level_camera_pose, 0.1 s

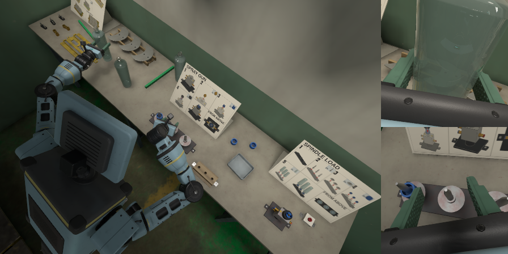R -37 997 510, 28 68 68, 92 1 -38, 63. L -511 998 1093, 45 1 89, 89 -1 -45, 73. Base. Camera 1190, 6 90 44, 100 -7 0
R491749378528568568592501462063 L372749523545501589589499455073 B500500500

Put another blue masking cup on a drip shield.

R503746372531568566590500457063 L372749523545501589589499455063
